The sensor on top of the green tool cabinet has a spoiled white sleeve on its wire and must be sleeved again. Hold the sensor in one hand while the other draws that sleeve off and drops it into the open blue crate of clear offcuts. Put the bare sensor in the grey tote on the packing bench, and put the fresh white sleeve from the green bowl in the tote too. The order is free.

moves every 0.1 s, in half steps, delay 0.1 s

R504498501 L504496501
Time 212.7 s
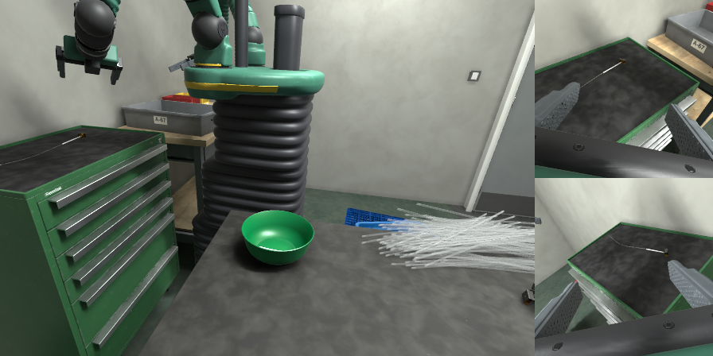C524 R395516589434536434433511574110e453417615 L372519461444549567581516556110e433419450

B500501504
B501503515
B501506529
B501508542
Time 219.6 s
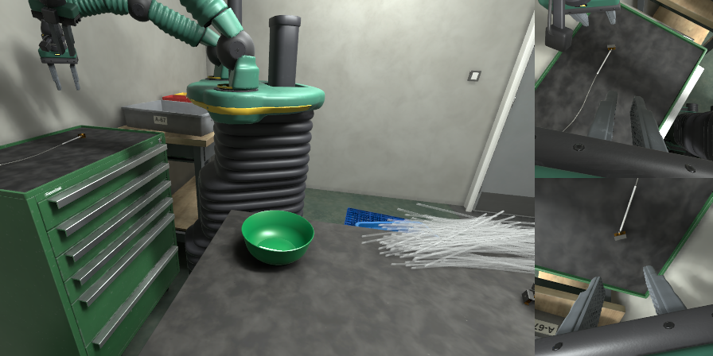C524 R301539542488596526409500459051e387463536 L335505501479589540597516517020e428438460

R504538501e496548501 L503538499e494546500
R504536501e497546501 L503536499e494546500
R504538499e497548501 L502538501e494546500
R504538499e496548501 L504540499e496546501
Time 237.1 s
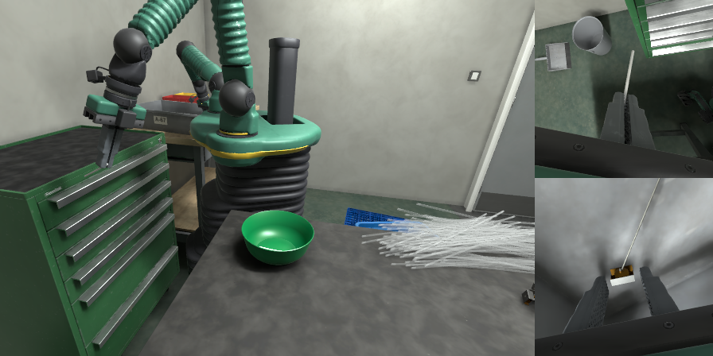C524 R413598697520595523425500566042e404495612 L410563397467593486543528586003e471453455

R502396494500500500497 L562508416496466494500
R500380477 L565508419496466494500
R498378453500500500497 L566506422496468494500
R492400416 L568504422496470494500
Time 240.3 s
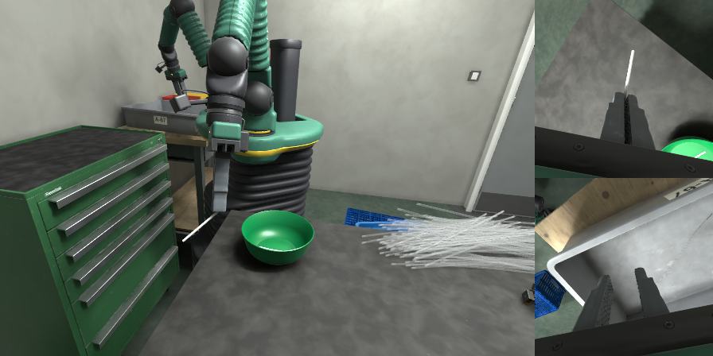C524 R385556639515595527413500549030e415459563 L485567363497594467473531591003e490457450

B482481574
B483482572
L501496504 B485484566
B486485558
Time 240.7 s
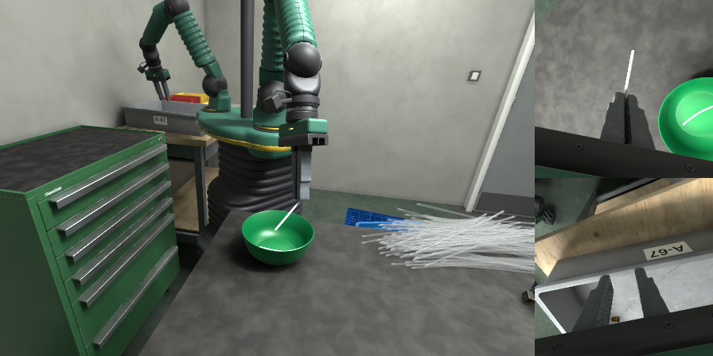C524 R363557623508595530403500526030e411459556 L529567380505594467451531581003e514457467

B488488548
R500498500 B491491537
B494494524
B497498511
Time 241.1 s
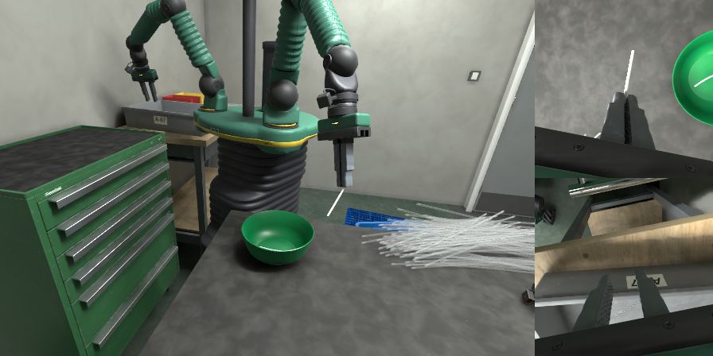C524 R353557613504595531401500512030e410459553 L550567395510594468441532574003e522457477

B499502508
B499505516
B497508529
B496512542
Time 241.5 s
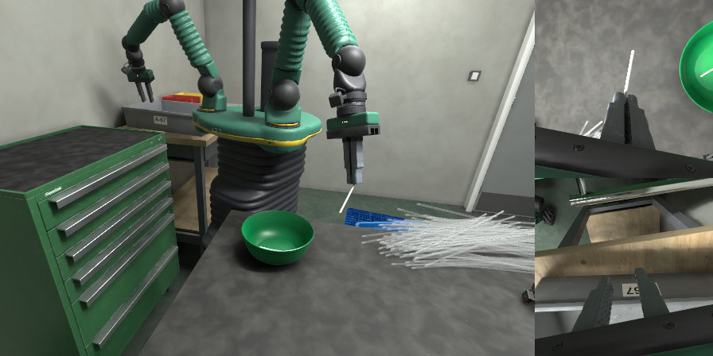C524 R351557608503595531400500509030e411459551 L555567397511594468438532572003e525457477

B494515553
B493517562
B492518568
B492519572
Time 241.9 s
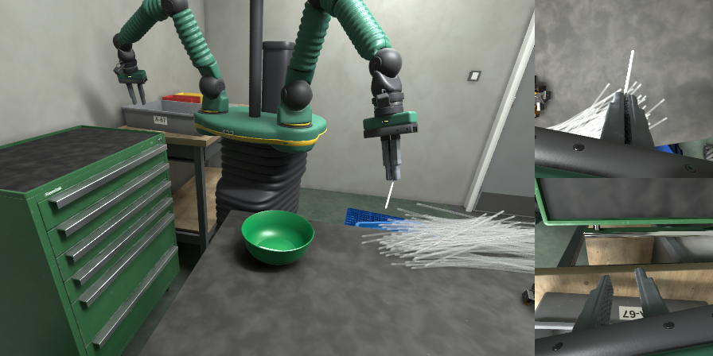C524 R350557580497595531400500491030e421459533 L589567409517594471426532559003e547457485

B492520574
B492520573
B492519569
B492517563
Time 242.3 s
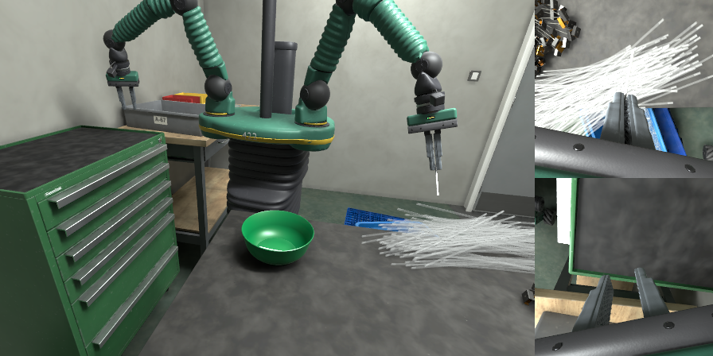C524 R355557546490595530405500469030e434459516 L626567433522594475415531542003e569457497

B494515555
B495512545
B496509533
B498506520
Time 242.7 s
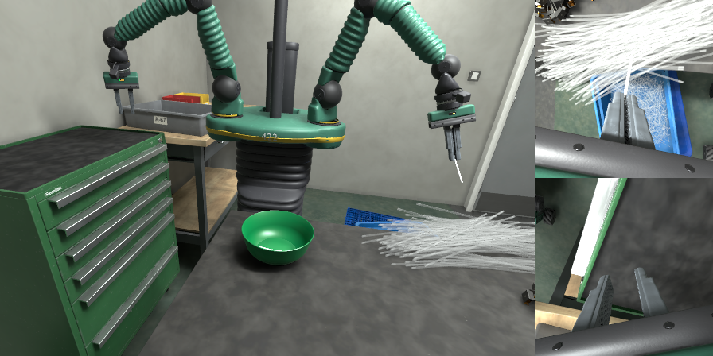C524 R364556524486595528411500455030e445459507 L650567454526594479409531528003e580457507

hold
hold
hold
hold
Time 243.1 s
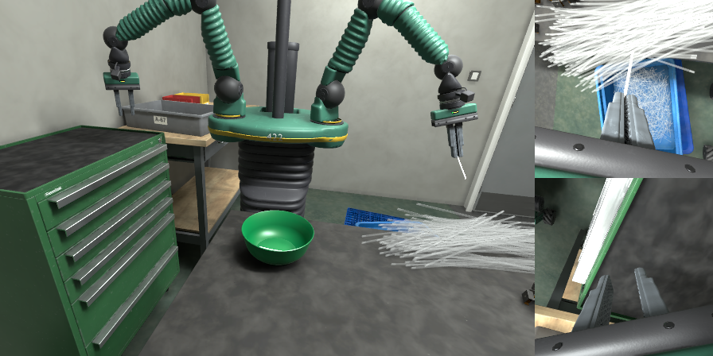C524 R365557521485595527412500453030e446460506 L652567458527594479409531526003e581457508

hold
hold
R510502489498498499500 L506504513498496499500
R519510471496494499500 L511510527498492499500
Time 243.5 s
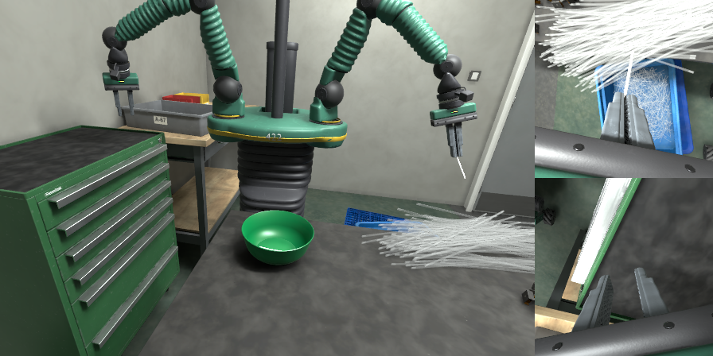C524 R365557521485595527412500453030e446459506 L652567458527594479409532526003e582457508

R532520446495490496500 L522518546497486497500
R545528427491486495500 L532524560495480496500
R557532412489484494500 L537532575495476496500
R566534405490482492500 L541538587493472495500
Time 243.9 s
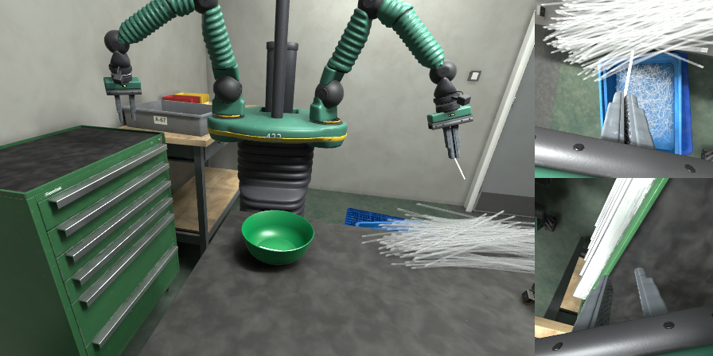C524 R371561510486596523415500447030e449459506 L656571466530593480407534516003e583458509

R573532403490482492500 L544542592493470495500
R577530404488482492500 L541544593493468495500
R580528407487480489500 L536548591493468495500
R583528409487480489500 L529552591494468494500
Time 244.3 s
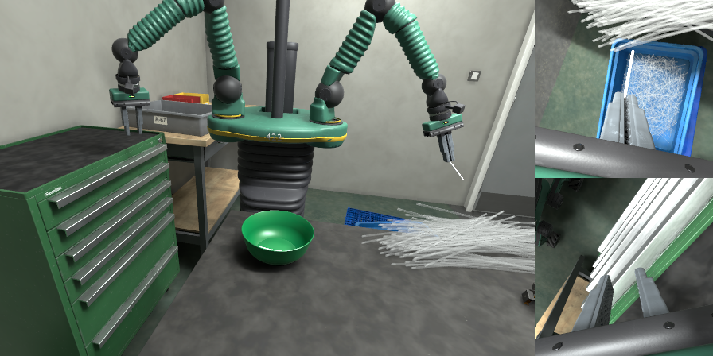C524 R388569487489598513424500435030e455459505 L666581486538591483407537491003e593460514

R585528411489480490500 L523556591494470494500
R588530414489480488500 L517558589492470493500
R589530417489480488500 L514562586491468495500
R589528417489480488500 L508564584491468495500
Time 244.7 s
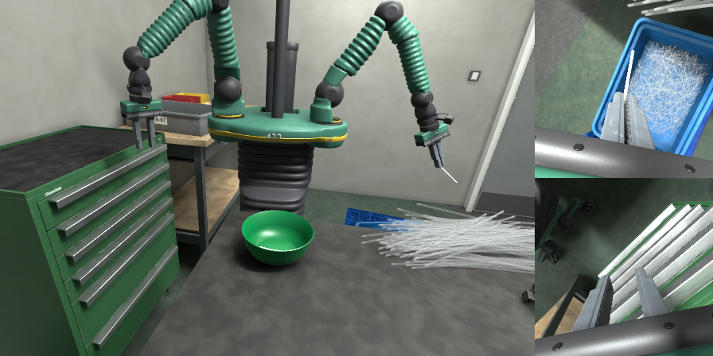C524 R406576468495600505435501424030e458460501 L671594505545589488413539469003e606467528

R591526418489480488500 L503568580491468495500e556552571
R593522418489480488500 L500572578492468493500
R596518422491482488500 L497574575494468494500
R598514422491482488500 L494578572494468494500
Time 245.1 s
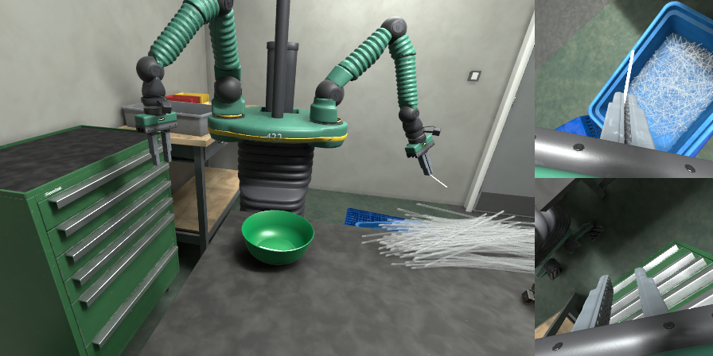C524 R426582450502600499446501416030e462463496 L672610522550587494425539447003e618479543

R600514427492482487500 L490580569493466495500e543576545
R603512431492482487500 L487582566491466495500e544578524
R606510434492484487500 L482586562492466493500e546582508
R608508436493484489500 L482588557494466494500e544590503
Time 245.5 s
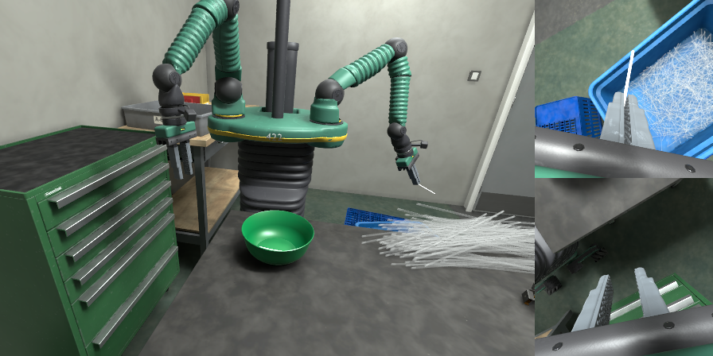C524 R445584437510599496456501410030e466465491 L671625534553585501439538430003e624492550

R607512443493484489500 L480590550494466494500e538596501
R607516449495486490500 L479592546493466495500e534598495
R604522458495486490500 L479596541493466495500e525604500
R600526463495488490500 L478596537493466495500e513610511
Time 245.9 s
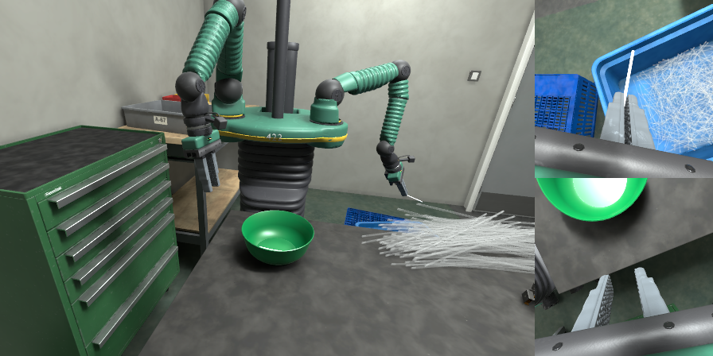C524 R470588423518598494468501405030e473472484 L667648546555583510463536414003e634517551

R600530470495488490500 L476596532494466494500e505612515
R599530473497488490500 L475594527493468495500e502602501
R593528476497490490500 L477584522493472495500e501588485
R585528477496490492500 L481570517495476496500e496574488
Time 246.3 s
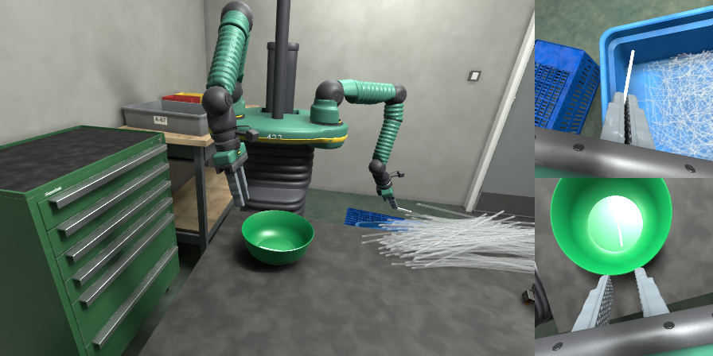C524 R489594417524597495476501403030e477477480 L663666551555582519483532407003e634534553

R564520482496492494500 L487548512497482497500e492552497
R540512489498496495500 L491530507496488499500e493534502
R518504496 L494514506
R504500499
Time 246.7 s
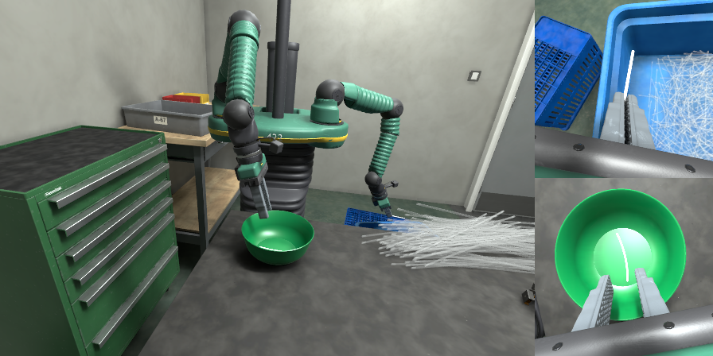C524 R504599413528596495481500402030e482483476 L661679554553581523498529404003e633547552

hold
hold
hold
hold
R497496503
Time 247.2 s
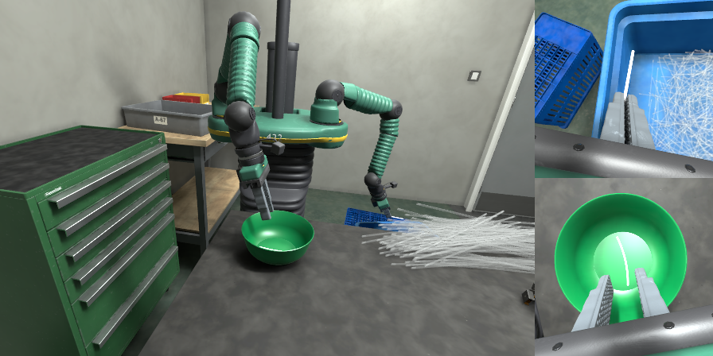C524 R505600413529596494481500402030e482483476 L660679554553581523498529404003e633547552

hold
hold
R497498501
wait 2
R502508501 L495512502499500502490
R506524500500500500497 L490532503501500504500
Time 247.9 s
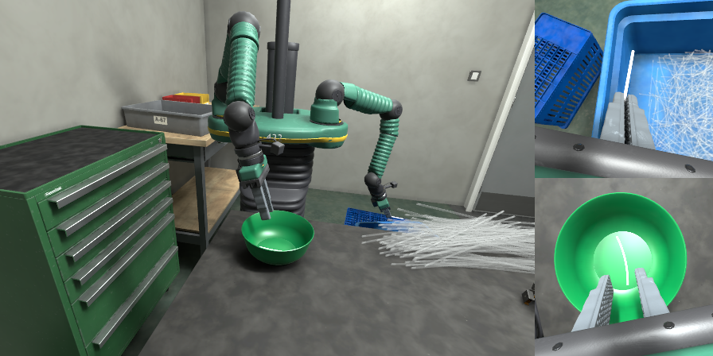C524 R504600413529596494481500402030e482484476 L660680554553582523497529404003e633548552

R511544498 L483558505502500507500
R514558496 L479578505500500511500
R517568495 L475588504500500513500
R517568495498498499497 L477584505500500513500
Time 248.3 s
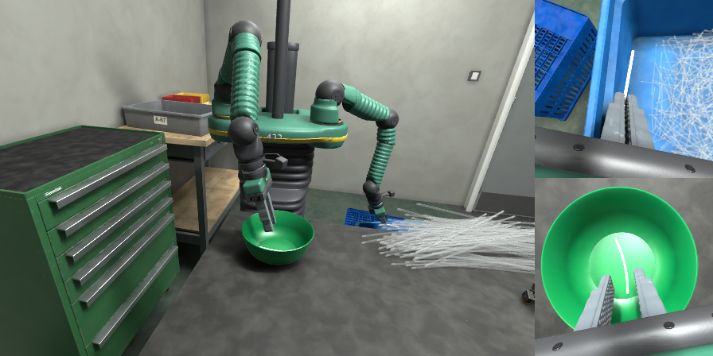C524 R508612412528596495481501402027e484492471 L657696555547585524495530405003e629561549

R514556496 L482570504499500508500
R511542500 L488554504501500504500
R508532501 L490544503499500502500
R506526500 L495538502499500502500
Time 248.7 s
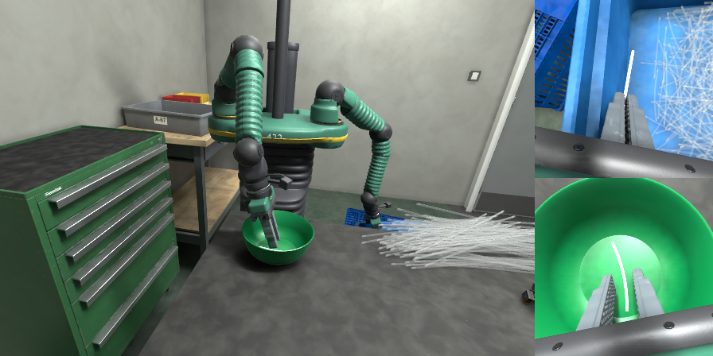C524 R511623411529596495482500402024e485500467 L654710556543587524494530405003e624572546

R504522499 L497532501
R504518499500500500497 L498528499
R504510501 L498516499
R501502503500500500479 L497502501500500500510
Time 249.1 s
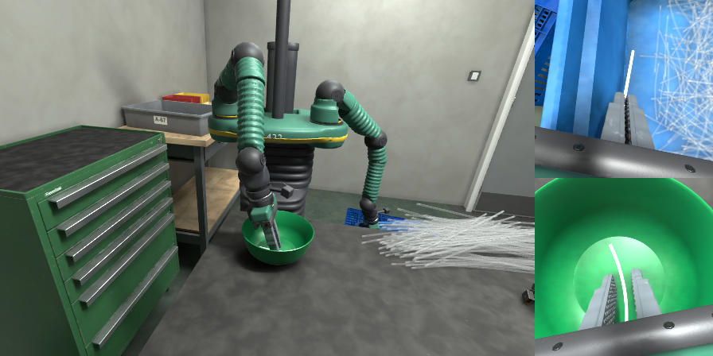C524 R512627411528596495482500402021e486503466 L654716556543587524494530405003e620579544

L499496502500500500509
hold
hold
R497498501 L498494499
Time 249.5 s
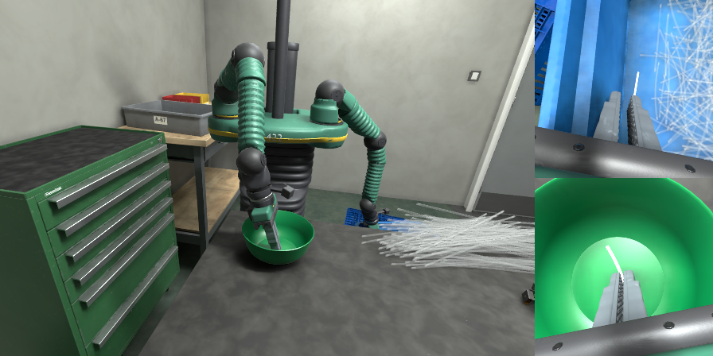C524 R512627411528596495482500402003e486503466 L654716556543587524494530405012e620578544

R497482501 L499478497
R497462501 L500456494
R495438502 L501424490e544430507
R492420506 L502400488e550406507
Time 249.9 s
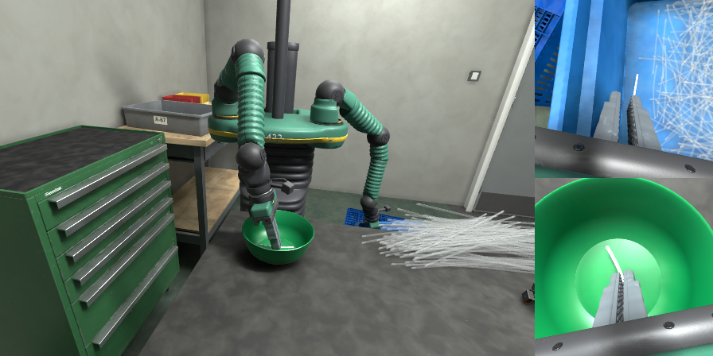C524 R512623411529596495482500402003e486501467 L654710555543587525494530405012e623574545

R483396507500502500500 L506378483500506500500e551386505
R472380507 L509366480501512503500
R449380512500508500500 L518360479503520503500
R426390516502516501500 L528362476505528504500
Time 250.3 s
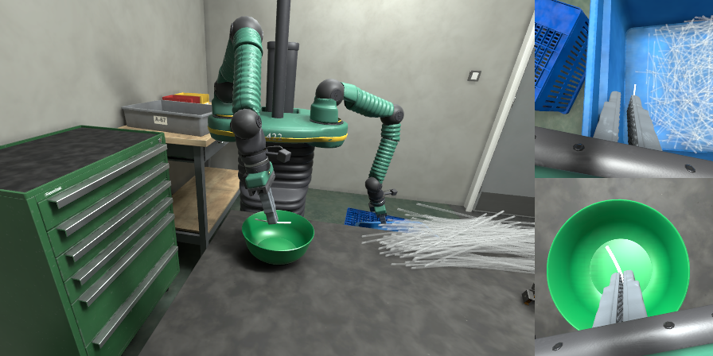C524 R506598412528596493479499402004e483482477 L656680550544587522486530406012e635544547

R406402520503524499500 L536364470507538505500
R390416523503526499500 L537366467507546505500
R385424525500530500500 L539368456507550505500
R381428530502532501500 L535370449509550505500
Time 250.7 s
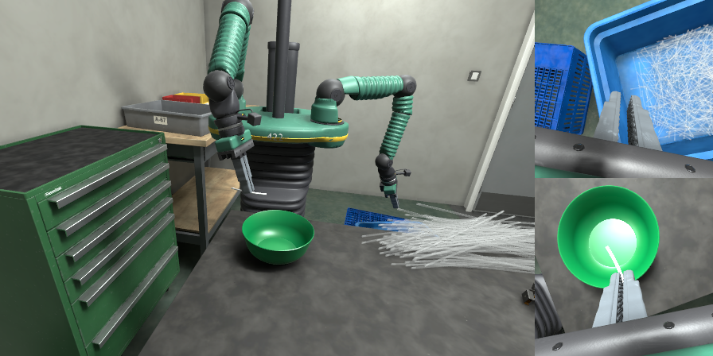C524 R485580416527595488461499408003e474469488 L664653543546588512457534417012e636515542

R378432533502534501500 L534374436509548505500
R378438533502534501500 L531382426507548505500e459382437
R377446535502536501500 L524386415507548505500e450394438
R373450535502540501500 L518390409509548505500
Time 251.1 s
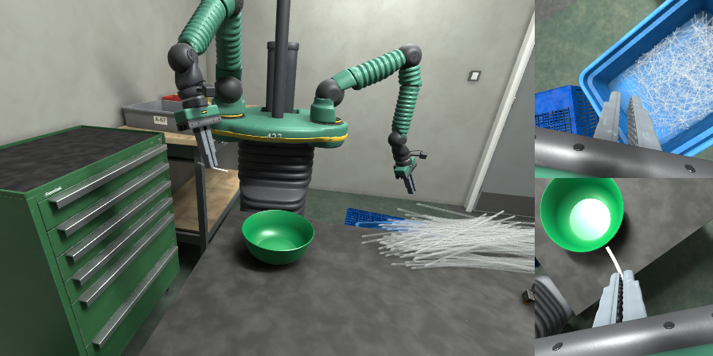C524 R463568422524595482442500419003e468462496 L669631530546589502433536436012e630495533

R368460538500542500500 L512394400509546505500
R370470539500542500500 L503402395506546506500
R379480536502540501500 L495408390506546506500
R396486531501534503500 L488412385507546505500
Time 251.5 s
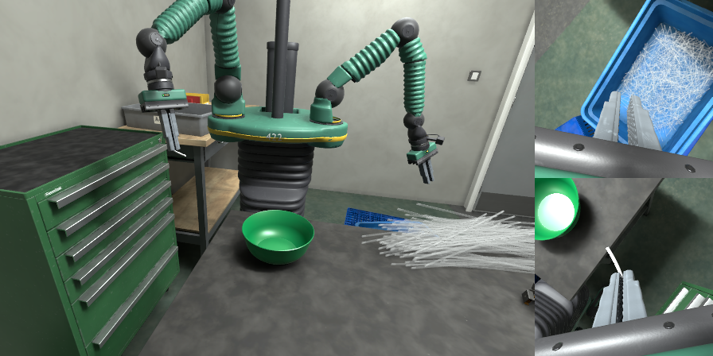C524 R437561430518595476420500440003e461458504 L671610508542591493414537464012e617476521

R424492522501524503500 L478418382507544505500
R450496516500516500500 L468426380507544505500
R473498510500508500500 L457434381506544506500
L449440382506542506500
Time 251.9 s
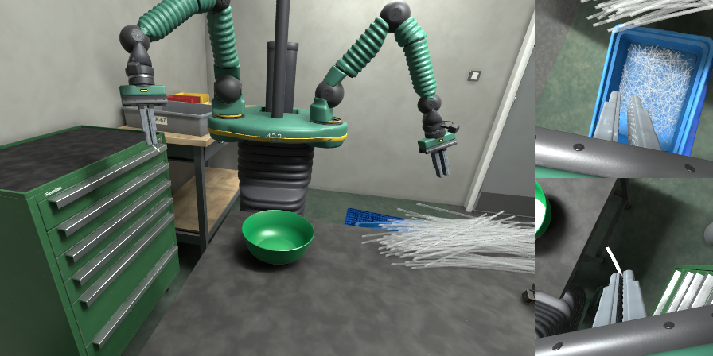C524 R422559434514595474411500454003e458458505 L665594483535592485406535495012e603466511

L449448393505536504500
L454456407503532503500e469490485
L467466431503524503500e485494495
L479476457501516503500e492498497
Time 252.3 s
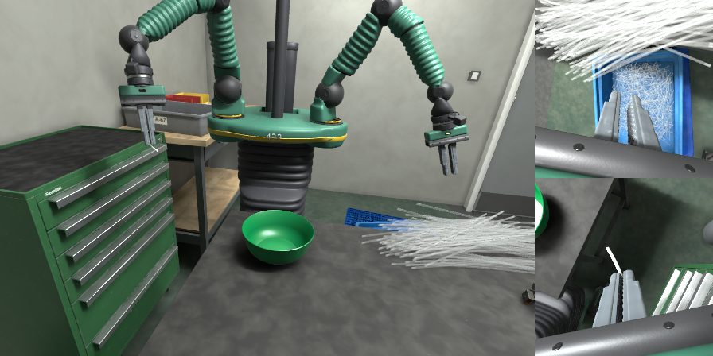C524 R422560434514596474411500454003e458458505 L654583461528594481408532522012e592462506

L488488479499508502500
hold
hold
hold
B498499497
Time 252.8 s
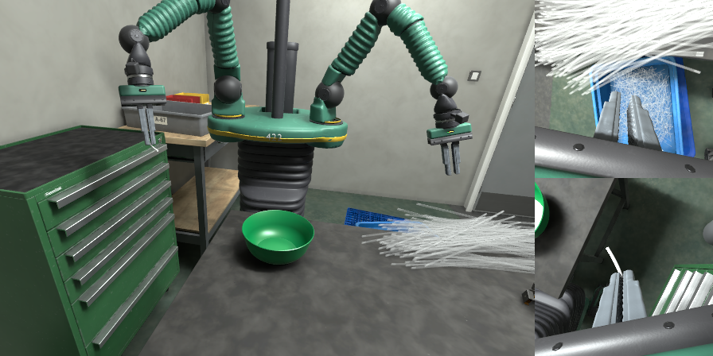C524 R422559434514596474411500454003e458458505 L653582458526594480408531526012e591462505

B494496487
B488491473
B481487459
B475484447
